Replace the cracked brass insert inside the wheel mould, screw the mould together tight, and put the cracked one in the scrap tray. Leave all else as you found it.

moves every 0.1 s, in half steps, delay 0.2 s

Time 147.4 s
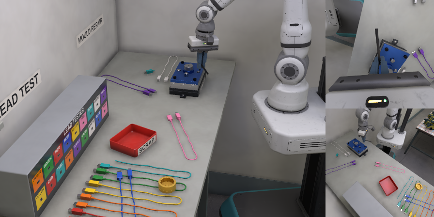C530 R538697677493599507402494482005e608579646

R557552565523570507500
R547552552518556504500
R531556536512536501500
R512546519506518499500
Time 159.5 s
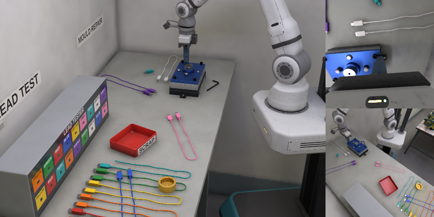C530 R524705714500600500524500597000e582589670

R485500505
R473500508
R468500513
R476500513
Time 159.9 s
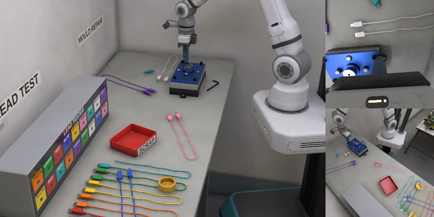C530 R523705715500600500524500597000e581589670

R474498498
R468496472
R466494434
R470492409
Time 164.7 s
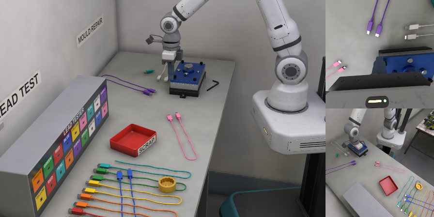C530 R507706672500600500524500597000e576588653

R538500478
R560498479
R574498483
R570498484
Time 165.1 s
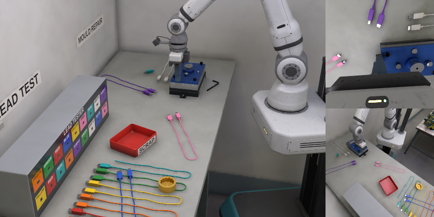C530 R515706668500600500524500597000e581586651

R553500494
R538500505
R532500505
R529500499
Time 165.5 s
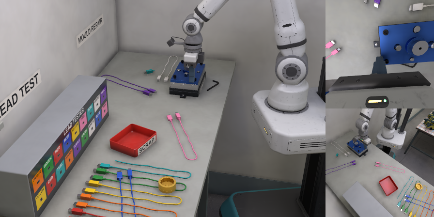C530 R528706666500600500524500597000e592582649

R528500511
R518500527
R508500537
R502500535
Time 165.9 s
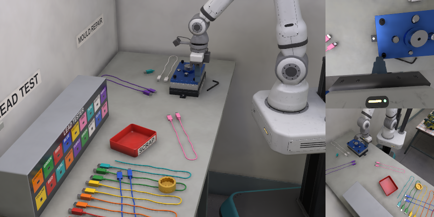C530 R534705666500600500524500597000e596581648

R486500525
R472500516
R460502511
R455502506
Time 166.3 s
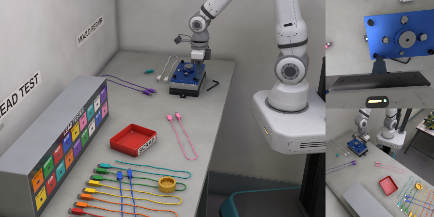C530 R534705672501600500524500597000e596581650

R472502489
R482502473
R489502460
R494502464
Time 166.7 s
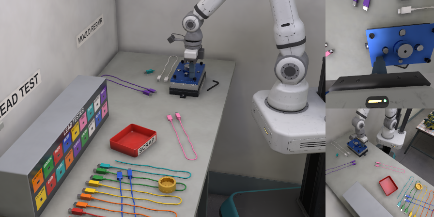C530 R527705673500600501524499597000e591582651

R499502477
hold
hold
hold
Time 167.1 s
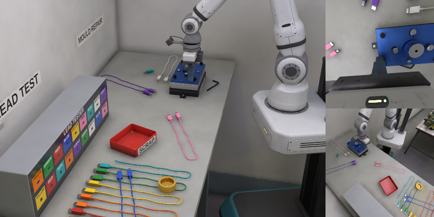C530 R526706667500600500524500597000e591582650

R511500496
R524500493
R537500490
R538500497
R526500510
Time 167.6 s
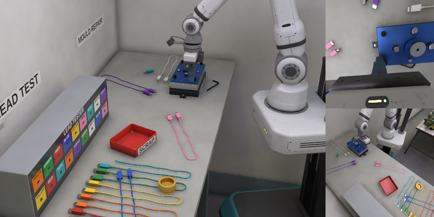C530 R528706666500600500524500597000e592582649

R516500526
R513500540
R502500542
R485500527
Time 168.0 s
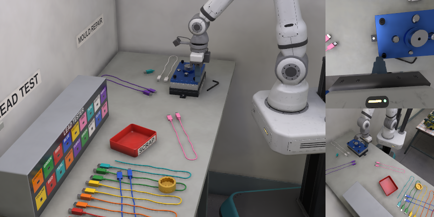C530 R534705667500600499524501597000e596581649

R474500516
R458502513
R453502505
R472502489
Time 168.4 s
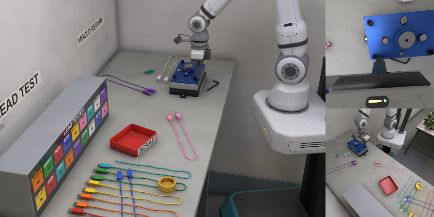C530 R534705673501600500523500597000e594581651

R486502474
R492502465
R498502467
R512500476
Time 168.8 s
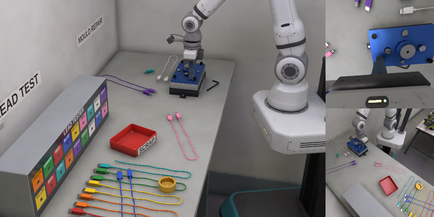C530 R527705672500600500524500597000e591582651

R524500485
R530500485
R523498483
R511488486
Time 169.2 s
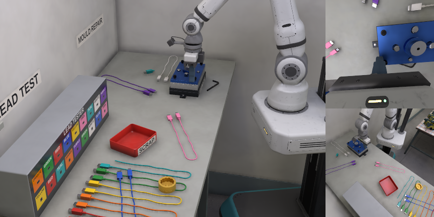C530 R528706666500600500524500597000e592582649

R503476495
R500474500
R500480500
R500490500
